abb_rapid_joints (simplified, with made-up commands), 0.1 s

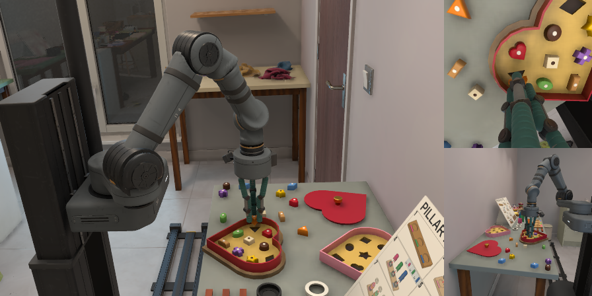R joints 57 -98 34 116 -9 35 28, 401 85 60, 0 0 -100, 5 -100 0, 17. Torso joints 743. Base. Camera 404 -950 696, -7 92 -38, 100 5 -6
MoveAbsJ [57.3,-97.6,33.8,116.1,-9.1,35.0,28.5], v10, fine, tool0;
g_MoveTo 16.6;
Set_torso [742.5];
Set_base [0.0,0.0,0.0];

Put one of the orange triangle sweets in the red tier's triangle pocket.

MoveAbsJ [57.3,-97.6,34.2,116.0,-9.0,34.6,29.2], v20, fine, tool0;
g_MoveTo 13.4;
Set_base [0.0,-0.2,0.0];
